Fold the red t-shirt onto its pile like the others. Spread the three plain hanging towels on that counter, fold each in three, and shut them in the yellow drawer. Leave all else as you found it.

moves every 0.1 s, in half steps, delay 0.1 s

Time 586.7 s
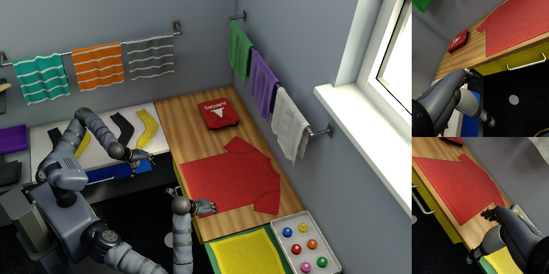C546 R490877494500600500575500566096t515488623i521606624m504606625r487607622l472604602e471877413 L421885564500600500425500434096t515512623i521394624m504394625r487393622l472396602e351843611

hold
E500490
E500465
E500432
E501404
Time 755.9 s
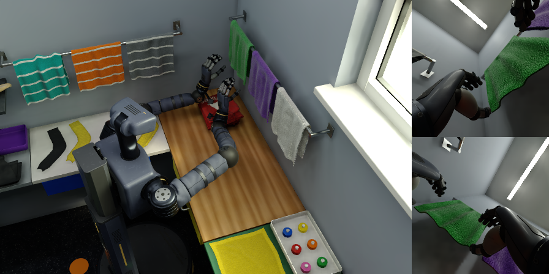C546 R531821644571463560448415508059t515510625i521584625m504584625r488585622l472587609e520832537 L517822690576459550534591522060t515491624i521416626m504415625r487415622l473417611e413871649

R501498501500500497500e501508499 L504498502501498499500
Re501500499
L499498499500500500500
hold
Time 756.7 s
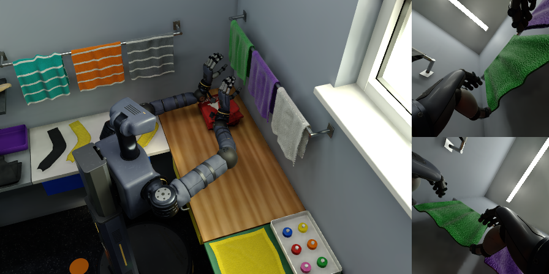C546 R533821645570461560446416508059t515510625i521584625m504584625r488585622l472587609e519835538 L519822692576458550536591523060t515491624i521416626m504415625r487415622l473417611e417869648

R533500515 L533502515
R531500515 L532500514
R525500512e494536505 L528498512
R521498508e499542499 L522498509
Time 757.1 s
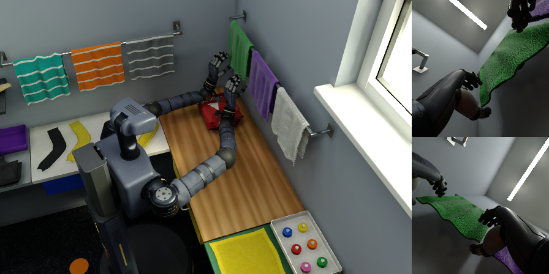C546 R540821649570461560446416508059t515510625i521584625m504584625r488585622l472587609e517838540 L527822695576457550536591523060t515491624i521416626m504415625r487415622l473417611e426866646

R520498503 L518498505
R513494502 L511496503
R506494503 L507494502
Re499508501
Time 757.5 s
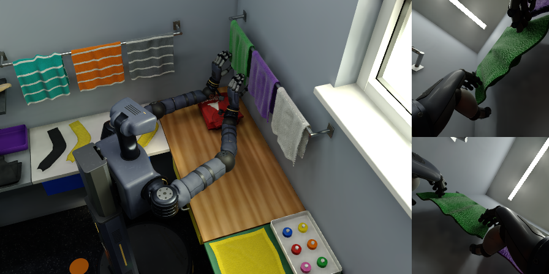C546 R544820650570461560446416508059t515510625i521584625m504584625r488585622l472587609e517843540 L530822696576458550535591523060t515491624i521416626m504415625r487415622l473417611e432863644

hold
R501500499 L500500500
hold
hold
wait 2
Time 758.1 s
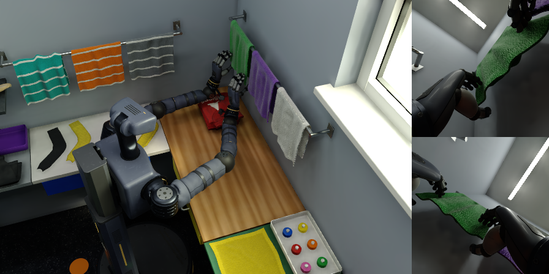C546 R544820650570461560446416508059t515510625i521584625m504584625r488585622l472587609e516844540 L530821696576458550535591523060t515491624i521416626m504415625r487415622l473417611e433863643

hold
Rt500504500i500496500m500497500r500497500l500495500 Lt500496500i500503500m500503500r500503500
Rt500506500i500495500m500495500r500495500l500494500 Lt500495500i500505500m500505500r500505500l499497498
Ri500495500m500495500r500495500l500494500 Lt500495500m500505500r500505500l499497498
Rt500504500i500495500m500495500r500495500l500494500 Lt500496500i500505500m500505500r500505500l499497498
Rt500504500i500495500m500495500r500495500l500494500 Lt500496500i500505500m499505500r500505500l499497498
Rt500504500i500495500m500495500r500495500l500494500 Lt500496500i500505500m499505500r500505500l499497498
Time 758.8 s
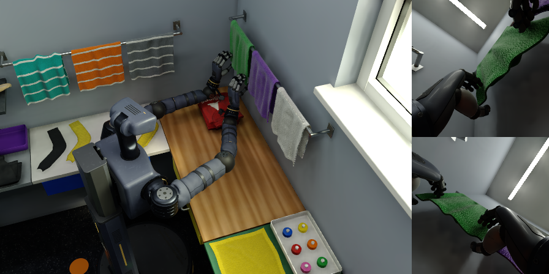C546 R544820650570461560446416508048t515516625i521578625m504578625r488579622l472579609e516844540 L530821696576458550535591523049t515485624i521421626m505421626r487421622l473417611e433863643

Rt500504500i500495500m500495500r500495500l500494500 Lt500496500i500505500m500505500r500505500l499492498
Rt500504500i500495500m500495500r500495500l500494500 Lt500496500i500506500m500505500r500505500
Rt500504500i500495500m500495500r500494500l500495500 Lt500496500i500506500m500505500r500506500
Rt500505500i500495500m500495500r500494500l500495500 Lt500496500i500506500m500505500r500506500
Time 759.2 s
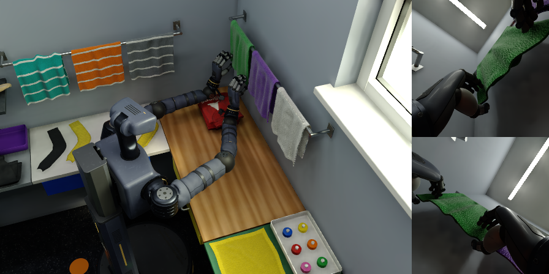C546 R544820650570461560446416508036t515520625i521571625m504572625r488573622l472571609e516844540 L530821696576458550535591523038t515480624i521428626m504428625r487427622l473411609e433863643

Rt500505500i500495500m500495500r500494500l501495500 Lt500496500i500506500m500506500r500506500
Rt500505500i500495500m500495500r500494500l501495500 Lt500496500i500506500m500506500r500506500
Rt500505500i500495500m500495500r500494500l500495500 Lt500496500i500506500m500506500r500506500
Rt500506500i500495500m500495500r500494500l500496500 Lt500496500i500506500m500506500r500506500
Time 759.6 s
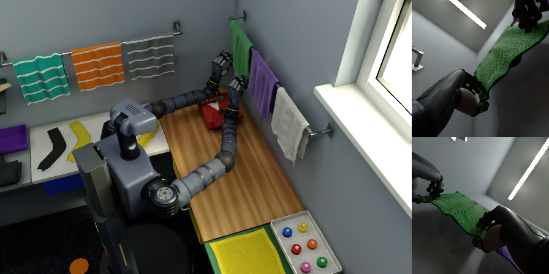C546 R544820650570461560446416508024t515526625i521565625m504565625r488565622l473564609e516844540 L530821696576458550535591523025t515476624i521436626m504435626r488435622l472409609e433863643

Rt500506500i500495500m500495500r500494500l500495500 Lt500496500i500506500m500506500r500506500
Rt500506500i500495500m500495500r500494500l500495500 Lt500496500i500506500m500506500r500506500
Rt500506500i500495500m500495500r500494500l500495500 Lt500496500i500507500m500506500r500506500
Rt500506500i500495500m500495500r500494500l500495500 Lt500496500i500507500m500506500r500506500
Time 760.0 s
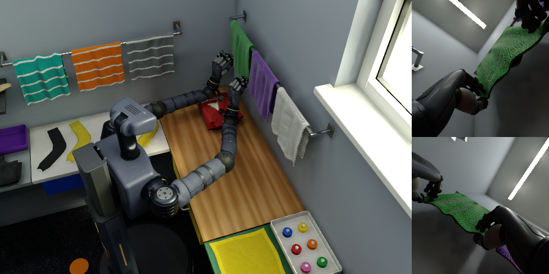C546 R544820650570461560446416508011t515533625i521559625m504559625r488557622l472558609e516844540 L530821696576458550535591523013t515471625i521443626m504443626r488443622l472409609e433863643

Rt500506500i500495500m500495500r500494500l500495500 Lt500495500i500507499m500506500r500506499
Rt500506500i500494500m500495500r500494499l500495500 Lt500495500i500506498m500506499r500506499
Rt499508499i500494499m500494500r500495499l500495500 Lt500495500m500505500r500505500
Rt500509499i500492498m500494499 Lt500494500
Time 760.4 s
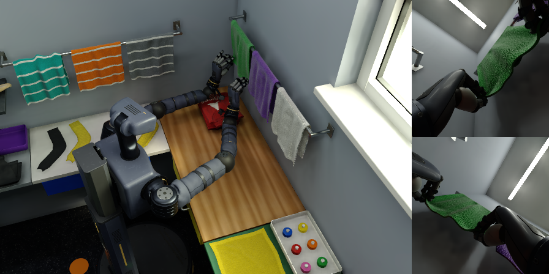C546 R544820650570461560446416508002t515538626i521554626m504554626r488550622l472552609e516844540 L530821696576458550535591523001t515467625i521450625m504450626r488450621l472409609e433863643

Rt500510497m500497498 Lt500493499
Rt502526489i498485494m501492495 Lt500492499m500502499
Rt504540480i497477490m501488494 Lt500491497i499503499m500503498
Rt505545474i497474487m501487493 Lt502475490i498512495m501507496l500501500
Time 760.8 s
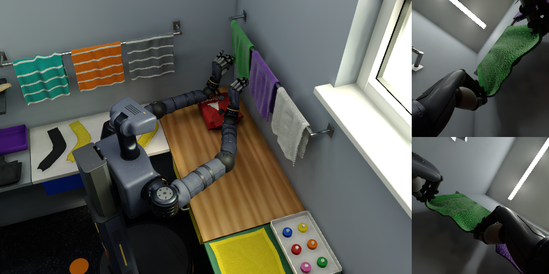C546 R544820650570461560446416508000t516539626i522552626m504552626r488547621l472549609e516844540 L530821696576458550535591523000t515465626i522450625m504452626r488453622l472409609e433863643

Rt505544475 Lt505462481i497520491m502511494l500502501
Lt506458476i497523488m502512492l500503501
Lt506460477m502511493
hold
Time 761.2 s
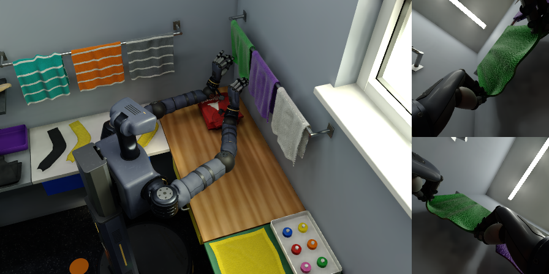C546 R544820650570461560446416508000t516541625i521552626m504550625r488547621l472549609e516844540 L530821696576458550535591523000t515461625i522450626m503454625r488454622l472411609e433863643

Ll501500500
R500500500
hold
Ll500499500
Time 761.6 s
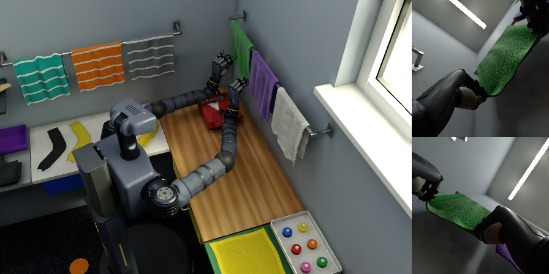C546 R544820650570461560446416508000t515542625i522553626m504550625r488547621l472549609e516844540 L530821696576458550535591523000t516460624i522449626m505453625r488454622l472412610e433863643

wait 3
L501498499
hold
hold
L500500500
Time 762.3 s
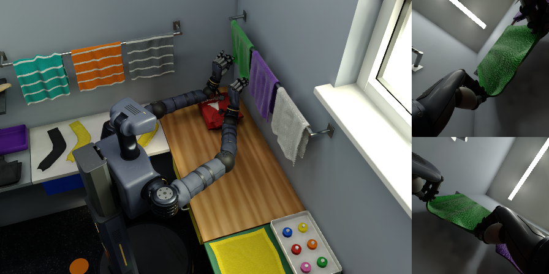C546 R544820650570461560446416508000t515543625i522552626m504550625r488547621l472549609e516844540 L531821696576458550535591523000t516460624i522449626m505453625r488454622l472412610e433863643

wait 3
R490496495500500503500 L489496497499500501500
R480492494500498506500 L478492494498500504500
R473486489501496507500 L469486493497500506500
R469482488503496509500 L468482492496500507500
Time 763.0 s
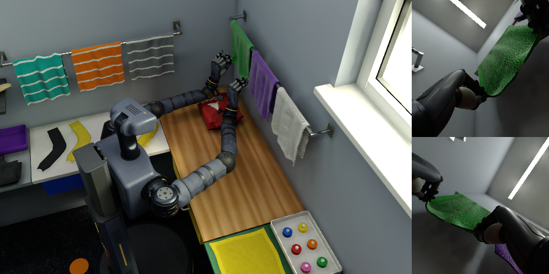C546 R542819649571463560448415508000t515543625i522552626m504550625r488547621l472549609e518844539 L528820695576459550534591522000t516460624i522449626m505453625r488454622l472412610e428864645

R469478488502496511500 L465480489496498507500
R468476486501496513500 L462474489496498507500m500512493
R462470486501494513500 L459468489494500508500
R462466486502494511500 L456464489494500508500
